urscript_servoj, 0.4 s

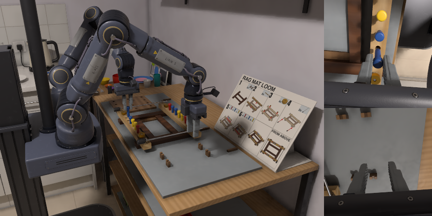R joints 17 24 -2 93 -22 58 -7, 460 -380 153, 0 0 -100, 0 -100 0, 35. L joints -6 38 39 118 -47 57 -14, 331 20 129, 0 0 -100, -100 1 0, 17. Torso joints 514. Base. Camera -33 -1215 645, 37 85 -38, 91 -41 -1
servoj([0.2883, 0.4232, -0.0302, 1.6183, -0.3800, 1.0163, -0.1280]) # right
rq_move(175) # right
servoj([-0.1004, 0.6570, 0.6734, 2.0582, -0.8141, 0.9913, -0.2513]) # left
rq_move(217) # left
set_torso([0.514])
set_base([0.000, 0.000, 0.0000])

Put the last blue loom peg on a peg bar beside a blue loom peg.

servoj([-0.1038, 0.6791, 0.6496, 2.0725, -0.8450, 0.9594, -0.2323]) # left
rq_move(226) # left
